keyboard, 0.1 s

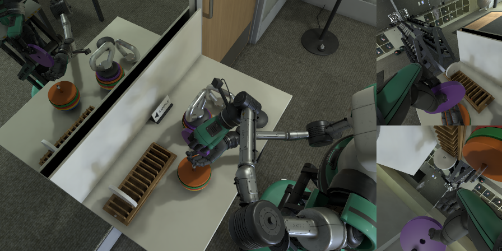R -12 987 457, -52 -78 -33, -66 62 -42, 49, tips 15 15 124, 21 79 125, 4 79 125, -12 80 121, -28 82 110. L -9 873 443, -32 92 21, 74 11 66, 8, tips 15 -34 124, 17 -57 125, 4 -56 125, -12 -55 121, -27 -55 109. Base. Camera 1240, -3 87 49, 100 4 0

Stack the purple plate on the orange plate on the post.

L> x8
